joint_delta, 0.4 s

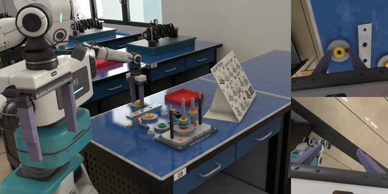R joints -3 122 33 100 -51 108 -153, 333 -384 397, 0 0 -100, 0 -100 0, 128. L joints 88 119 -110 63 -79 71 4, 51 774 25, 0 0 -100, 88 -47 0, 61. Torso joints 355. Base. Camera 769 -944 731, -34 88 -34, 94 34 -6

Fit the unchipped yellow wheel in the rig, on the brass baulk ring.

L487504521507498511503499 B500500500
